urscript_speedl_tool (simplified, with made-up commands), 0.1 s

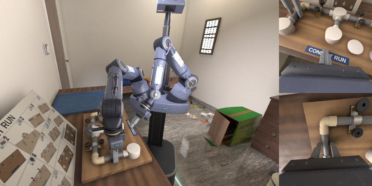R -88 439 395, 0 100 0, -38 0 92, 33. L -28 442 612, -57 72 -39, -57 -1 82, 0. Base. Camera 478, 1 36 93, 100 -4 0

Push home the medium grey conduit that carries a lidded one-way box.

right: speedl(in_tool([0.000, 0.000, 0.000, 0.00, 0.00, 0.00]), a=5)
right: rq_move(255)
left: speedl(in_tool([0.000, 0.000, 0.000, 0.00, 0.00, 0.00]), a=5)
left: rq_move(255)
set_base([0.000, 0.000, 0.00])
